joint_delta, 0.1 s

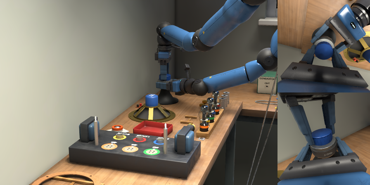R joints -37 25 46 -109 -35 -64, 681 82 88, 99 6 -9, 6 -100 0, 78. L joints -13 48 50 0 -98 50, 680 83 127, 0 0 -100, -60 80 0, 55. Torso joints 736. Base. Camera -916 1571 643, 74 -62 -26, -64 -77 -2

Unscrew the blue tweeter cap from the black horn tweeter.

R501501499501501500490 L498499503499497772492 B500500500
